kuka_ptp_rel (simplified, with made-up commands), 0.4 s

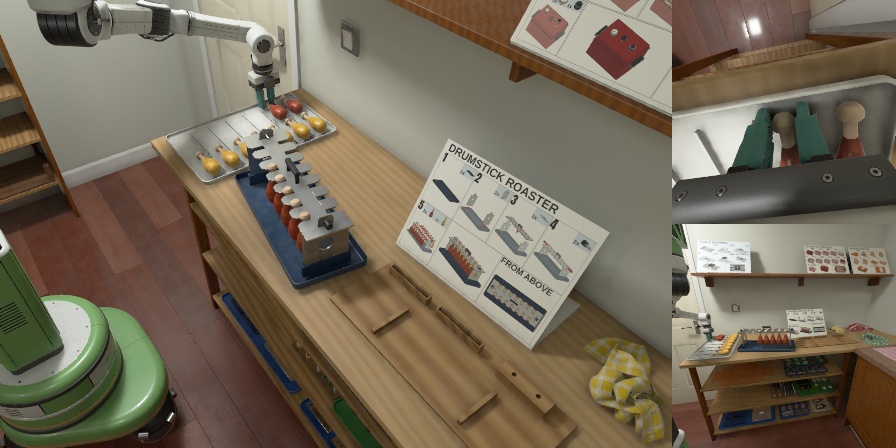R joints -45 69 99 56 -77 -71 78, 891 106 919, 0 1 -100, 100 -6 0, 27. Torso joints 595. Base. Camera 24 -1334 1905, 46 56 -68, 77 -63 0

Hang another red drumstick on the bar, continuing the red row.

PTP_REL {A1 -0.49, A2 0.66, A3 -0.21, A4 1.41, A5 -0.05, A6 -0.81, A7 -0.72}
GRIP(22.8)
